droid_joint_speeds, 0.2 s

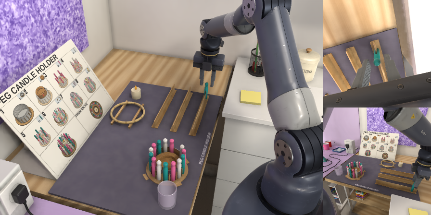R joints 28 49 68 0 63 35, 536 -257 890, -1 0 -100, -89 -45 0, 30. Torso joints 480. Base. Camera -78 623 1567, 56 -57 -60, -72 -70 -1

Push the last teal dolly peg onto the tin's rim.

[0.00, 0.09, 0.02, 0.01, -0.12, -0.01, 0.73, 0.000, 0.000, 0.000, 0.00]
